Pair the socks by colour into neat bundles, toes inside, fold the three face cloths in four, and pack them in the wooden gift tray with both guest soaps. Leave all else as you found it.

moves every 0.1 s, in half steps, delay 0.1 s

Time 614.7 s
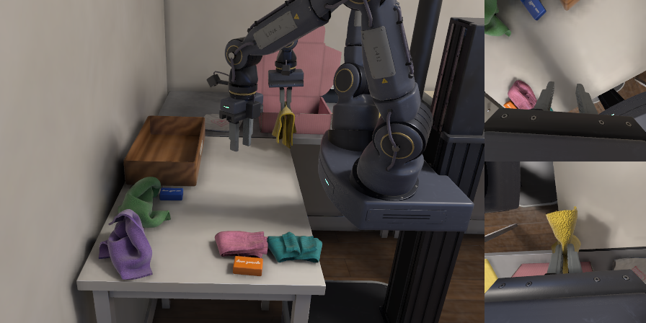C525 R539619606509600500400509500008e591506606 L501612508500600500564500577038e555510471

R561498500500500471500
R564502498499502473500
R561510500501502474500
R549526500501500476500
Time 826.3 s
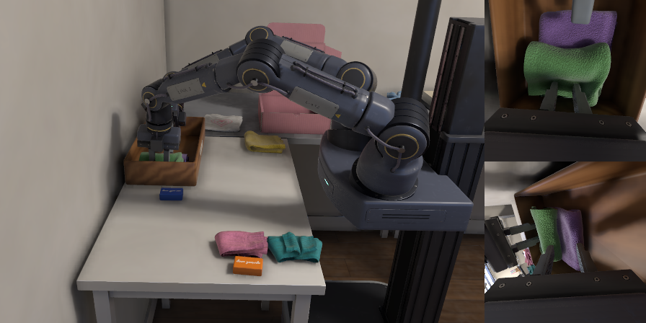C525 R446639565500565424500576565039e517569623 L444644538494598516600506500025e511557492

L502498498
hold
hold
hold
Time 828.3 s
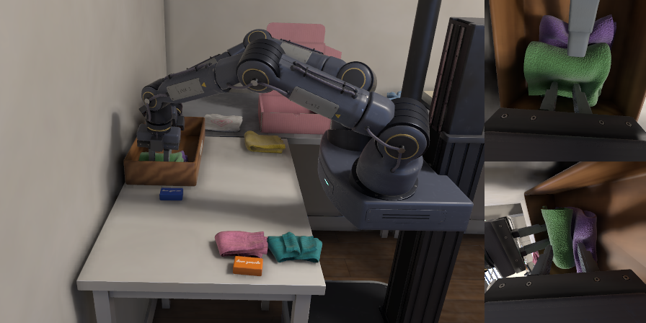C525 R446639556500559419500581559043e515571621 L444643538494599516600506500025e511557492

R502502480
R502502478
R502500478
R504500482
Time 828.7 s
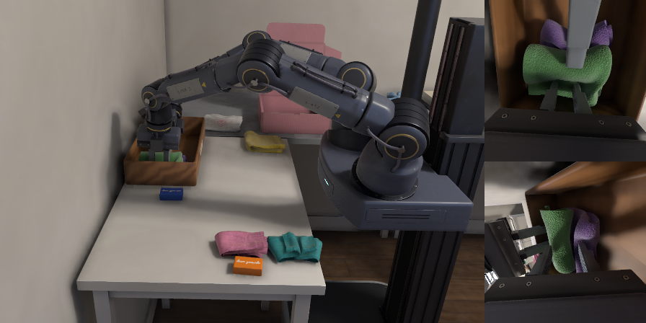C525 R446639552500558418500582558046e514572620 L444643538494599516600506500025e511557492

R502500488
R502500492
hold
hold
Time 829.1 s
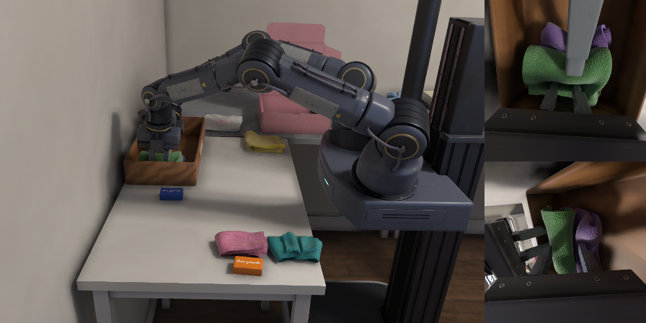C525 R446639550500558419500581558046e514572619 L444643538494599516600506500025e511557492

R502500498498500500500
R502502502
R503502507
R502502511
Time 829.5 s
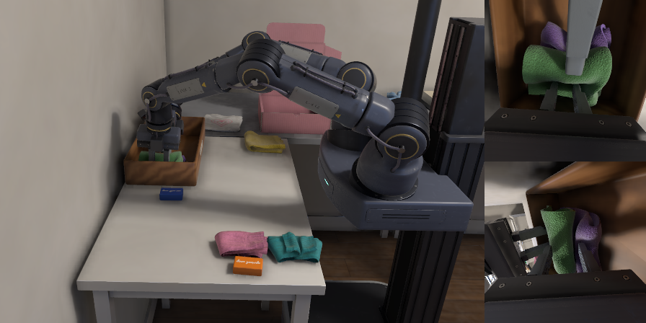C525 R446640550500557418500582557046e514572619 L444643538494599516600506500025e511557492

R503500515
R501502515
R501500515
R501500515
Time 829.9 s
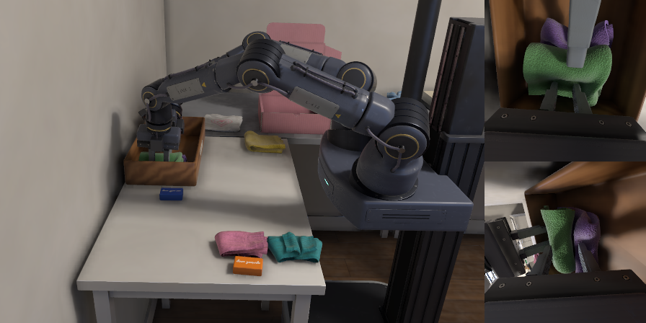C525 R446640553500557418500582557046e514572620 L444643538494599516600506500025e511557492

R501500516
R501500516
R503500517
R503500517
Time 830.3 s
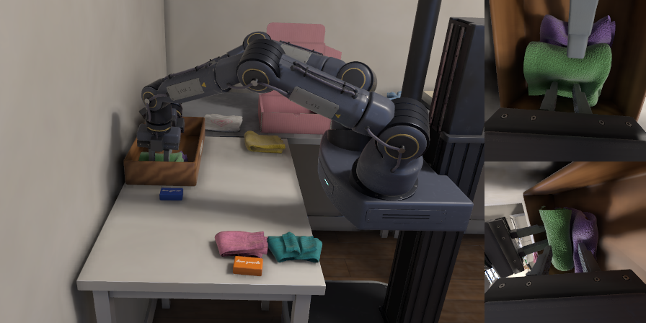C525 R446640556500557418500582557046e515573621 L444643538494599516600506500025e511557492

R502498513
R502494511
R502490509
R502488509
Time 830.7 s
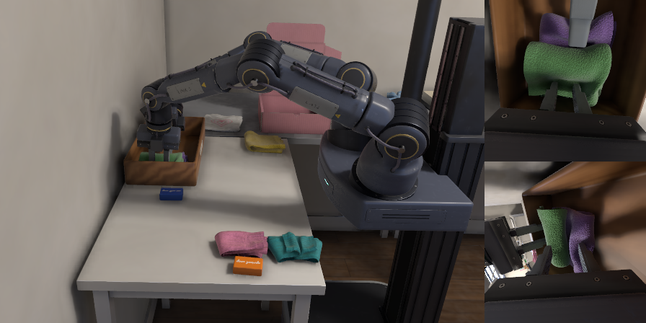C525 R446639559500557418500582557046e516573623 L444643538494599516600506500025e511557492

R501486506
R501486504
R502486502
R502490500
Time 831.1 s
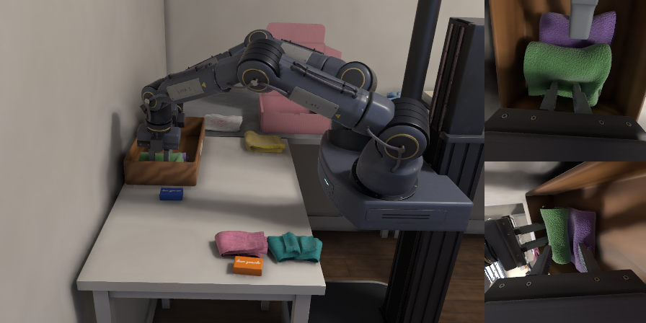C525 R446637561500557418500582557046e516571623 L444643538494599516600506500025e511557492

R502494498
hold
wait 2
R500498498
R499498496502500500500
